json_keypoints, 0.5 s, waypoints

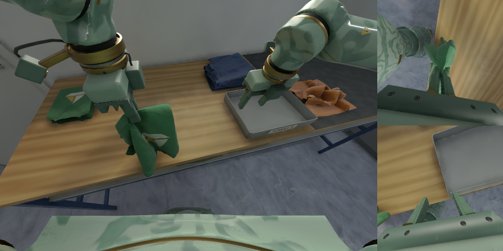R 454 -205 175, 17 1 -99, 18 -98 2, 60. L 345 122 248, 0 -1 -100, 98 20 -1, 6. Base. Head 0 55. Camera 159 0 472, 57 0 -82, 0 -100 0
{"right": {"points": [433.3, -205.9, 293.3, 446.8, -165.5, 174.2, 460.8, -244.2, 176.0]}, "left": {"points": [345.0, 123.0, 367.9, 357.4, 124.9, 247.9, 331.6, 119.6, 248.0]}, "base": [0.0, 0.0, 0.000], "head": [0.000, 0.961]}

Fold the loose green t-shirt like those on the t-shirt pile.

{"right": {"points": [433.2, -205.9, 293.3, 446.7, -165.5, 174.2, 460.8, -244.2, 176.0]}, "left": {"points": [327.5, 118.9, 350.2, 339.4, 120.8, 230.2, 314.6, 115.5, 230.3]}, "base": [0.0, -0.2, 0.000]}
